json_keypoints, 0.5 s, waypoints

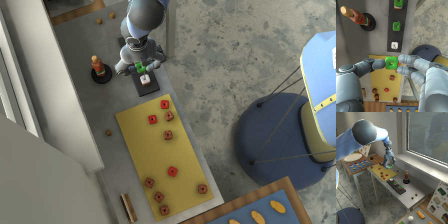R 730 -167 203, 1 0 -100, -97 -23 -1, 27, tips 0 -27 158, 15 23 160, -15 23 160. Base. Camera 717 324 1342, -4 -28 -96, -99 15 0
{"arm": {"points": [728.8, -167.2, 322.8, 753.1, -161.9, 203.0, 706.9, -173.0, 202.6], "thumb": [0.0, -26.6, 157.9], "index": [15.2, 23.5, 159.6], "middle": [-15.2, 23.3, 159.7]}, "base": [0.0, 0.0, 0.000]}

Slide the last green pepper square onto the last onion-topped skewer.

{"arm": {"points": [722.5, -183.8, 325.7, 743.9, -179.6, 205.7, 701.6, -189.7, 205.7], "thumb": [0.0, -23.9, 157.1], "index": [15.2, 21.5, 158.7], "middle": [-15.2, 21.1, 159.0]}, "base": [-0.1, -0.1, 0.000]}
